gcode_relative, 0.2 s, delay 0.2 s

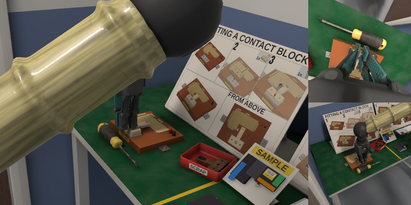R 716 -137 55, 0 0 -100, 26 97 0, 9. Base. Camera 48 -749 529, 72 56 -42, 63 -78 4

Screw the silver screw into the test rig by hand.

G91 G1 X5.3 Y3.6 Z-0.1 A0.1 B0.2 C-24.5 S0.0
